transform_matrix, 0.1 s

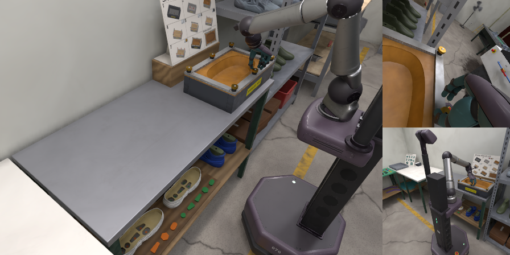R 446 -47 960, 1 0 -100, -42 -91 0, 29, tips 24 30 123, 23 74 125, 6 74 126, -10 40 65, -22 39 60. Base. Camera 56 1066 1509, 42 -64 -64, -81 -59 7
matrix: 0.906 -0.423 0.007 0.446 -0.423 -0.906 -0.001 -0.047 0.007 -0.002 -1.000 0.960; gripper: 0.029; thumb: 0.024 0.030 0.123; index: 0.023 0.074 0.125; middle: 0.006 0.074 0.126; ring: -0.010 0.040 0.065; little: -0.022 0.039 0.060
base: 0.000 0.000 0.000

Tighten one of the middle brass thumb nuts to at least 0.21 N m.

matrix: 0.913 -0.408 0.000 0.443 -0.408 -0.913 0.004 -0.035 -0.002 -0.004 -1.000 0.957; gripper: 0.066; thumb: 0.001 -0.008 0.121; ring: -0.010 0.040 0.066; little: -0.021 0.039 0.060
base: 0.000 0.001 0.003
